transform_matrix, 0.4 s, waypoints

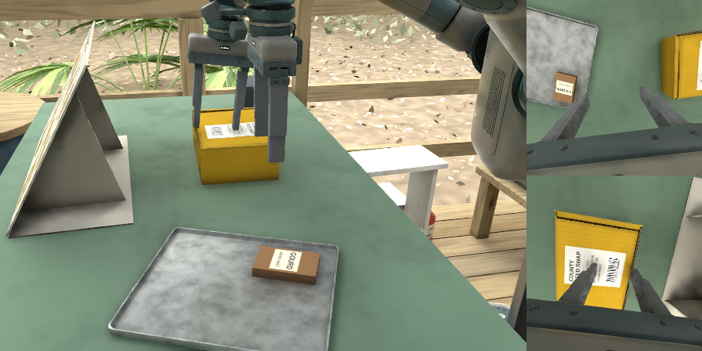R 664 83 94, 11 4 -99, 94 32 11, 68. L 532 290 141, 0 0 -100, 33 -95 0, 100. Base. Camera 440 1044 434, 12 -90 -42, -99 -14 1
right matrix: -0.324 0.940 0.107 0.664 0.946 0.322 0.036 0.083 -0.001 0.113 -0.994 0.094; gripper: 0.068
left matrix: 0.945 0.327 0.000 0.532 0.327 -0.945 -0.001 0.290 -0.001 0.001 -1.000 0.141; gripper: 0.100
base: 0.000 0.000 0.000

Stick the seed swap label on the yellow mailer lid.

right matrix: -0.324 0.935 0.146 0.684 0.946 0.320 0.048 0.090 -0.001 0.154 -0.988 0.078; gripper: 0.031
left matrix: 0.945 0.327 0.001 0.531 0.327 -0.945 -0.001 0.290 0.001 0.001 -1.000 0.142
